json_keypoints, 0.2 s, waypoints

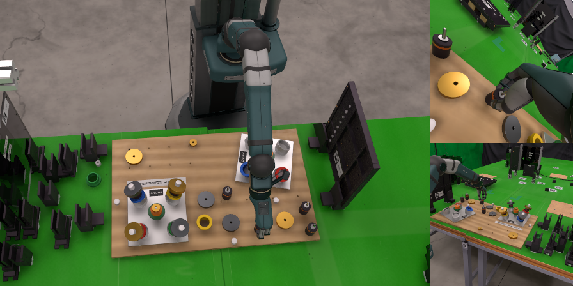R 755 -84 57, 1 0 -100, 99 -14 1, 25, tips 15 26 124, 21 65 125, 4 66 125. Base. Camera 1157 -405 1448, -46 15 -88, 22 97 6
{"arm": {"points": [753.8, -83.7, 177.2, 733.2, -80.9, 56.9, 777.5, -87.1, 57.5], "thumb": [15.3, 25.6, 123.9], "index": [20.9, 65.0, 125.1], "middle": [4.2, 65.5, 124.9]}, "base": [0.0, 0.0, 0.000]}

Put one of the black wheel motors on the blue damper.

{"arm": {"points": [753.7, -83.7, 197.0, 740.6, -81.9, 76.8, 770.2, -86.0, 77.3], "thumb": [16.3, 39.6, 120.4], "index": [20.4, 55.3, 122.3], "middle": [4.4, 59.9, 123.0]}}
